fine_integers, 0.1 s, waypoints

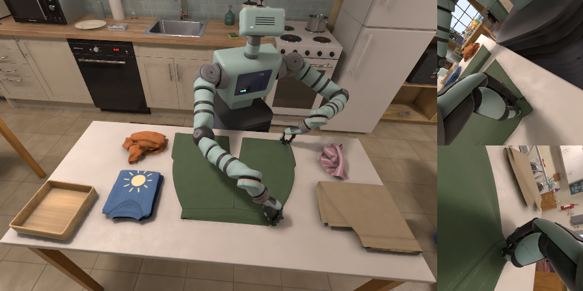R 707 -201 834, 27 -13 -95, 44 90 0, 0, tips 14 38 101, 17 50 104, 3 51 104. L 369 95 834, 0 -1 -100, 49 87 -1, 6, tips 12 -30 105, 18 -48 105, 4 -48 106. Base. Camera 1013 -549 1610, -66 28 -70, 36 93 2
70709,-20140,83416,6393,27653,-980,46,1400,3771,10136,1719,5046,10407,307,5108,10408,36921,9522,83397,8006,30353,-103,550,1242,-3020,10518,1784,-4827,10542,376,-4834,10553,0,0,0

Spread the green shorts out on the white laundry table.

70627,-20428,83225,6317,27684,-972,0,1711,5997,8849,1666,3243,9612,386,4311,10052,36822,9253,83180,8011,30370,-94,0,1243,-3538,10481,1782,-4277,10551,375,-4337,10547,32,-28,-2
